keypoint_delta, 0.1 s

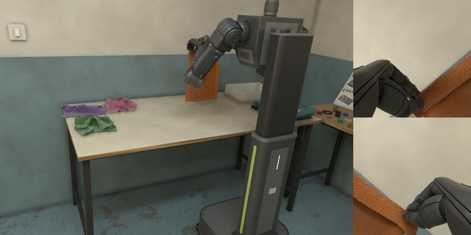R 297 254 2007, -29 74 60, -33 -67 67, 0, tips 9 36 104, 16 38 104, 2 50 106, -10 39 103, -23 40 92. L 115 256 1917, -29 75 60, 33 67 -67, 2, tips 13 -26 104, 16 -41 105, 5 -40 106, -10 -39 102, -23 -40 92. Base. Camera 658, 2 36 93, 100 -6 0

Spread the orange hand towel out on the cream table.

R500507499t506519492i501492497m501493498r500500500 L499508500499497503502503497t501481493i500511495m499507496r500499500l500499500 B500500500
